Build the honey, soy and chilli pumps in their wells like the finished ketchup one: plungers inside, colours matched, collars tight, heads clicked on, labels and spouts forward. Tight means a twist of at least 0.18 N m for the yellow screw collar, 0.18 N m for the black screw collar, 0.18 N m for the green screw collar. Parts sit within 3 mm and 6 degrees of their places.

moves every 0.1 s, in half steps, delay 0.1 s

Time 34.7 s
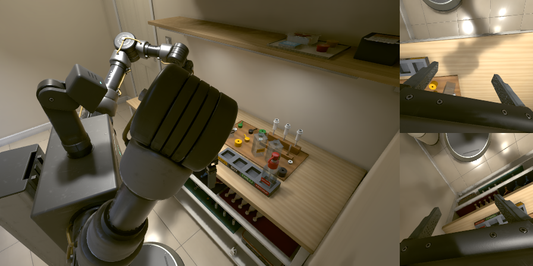C538 R498628363500600500461500592110e492533301 L478639489500600500461500592110e416562493

hold
R500496500 L500496500
R500488500e500488500 L500488500e500488500
R500476500e500476500 L500476500e500476500
R498464499e502462501 L498464499e499464502
R498456499e500456500 L498454499e500456500
R498444499e497450496 L498444499e499450497
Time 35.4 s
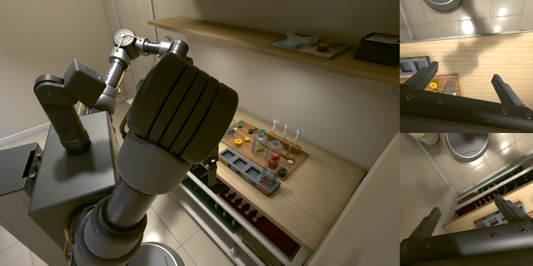C538 R498623363500600500461500592110e492526301 L478634489500600500461500592110e416556492

R501442498e496450495 L500442500e500448496
R501448498e497452496 L501448498e499450497
R500454500e500454500 L501452498e500454500
R500454500e500454500 L500454500e500456500
R500456500e502454501 L499456502e500456500
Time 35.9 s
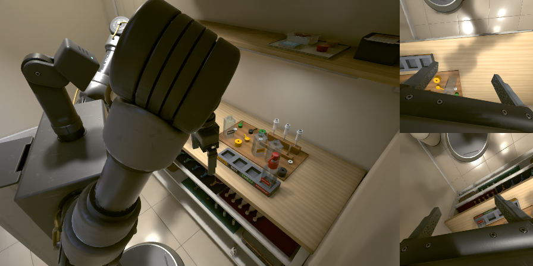C538 R498611363500600500461500592110e491517300 L478622489500600500461500592110e416546492

R500456500e500454500 L500456500e500454500
R500454500e500454500 L500454500e500454500
R500454500e500454500 L500456500e500454500
R500456500e502456501 L500456500e500456500
R500456500e500456500 L500456500e500456500
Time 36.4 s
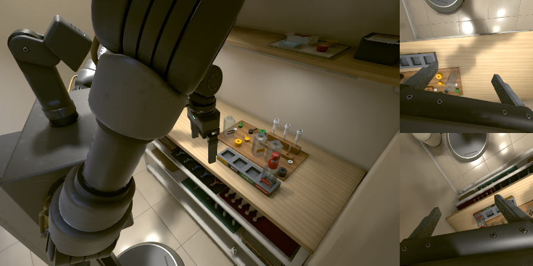C538 R498600363500600500461500592110e491505300 L478611489500600500461500592110e416534492

R500456500e500456500 L500454500e500456500
R500456500e500454500 L500456500e500456500
R500456500e502456501 L501456498e500456500
R500454500e500454500 L499456497e500456500
R500454500e500454500 L498454499e500454500
